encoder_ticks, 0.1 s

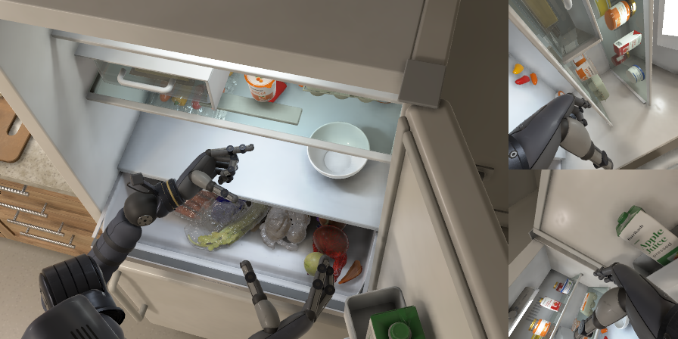R joints 118 38 -72 143 -139 82 6, 396 12 1469, 43 90 10, 90 -42 -10, 96, tips 15 -12 123, 21 106 124, 4 106 125, -13 107 122, -28 104 102. L joints -16 18 31 142 51 -35 81, 449 310 1231, 71 -69 16, -69 -72 -1, 71, tips 15 12 123, 15 -105 124, 6 -43 79, -10 -39 71, -21 -38 66. Torso joints 791. Camera 265 -317 2444, 15 45 -88, 88 -47 -9
3388,2481,1229,3680,463,2981,2121,96,15,-12,123,21,106,124,4,106,125,-13,107,122,-28,104,102,1862,2257,2402,3666,2630,1646,2974,71,15,12,123,15,-105,124,6,-43,79,-10,-39,71,-21,-38,66,791

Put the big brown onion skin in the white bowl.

3388,2481,1229,3680,462,2980,2121,96,15,-12,123,21,106,124,4,106,125,-13,107,122,-28,104,102,1862,2256,2402,3666,2630,1646,2974,70,15,12,123,15,-104,124,6,-43,74,-10,-40,66,-21,-39,60,791
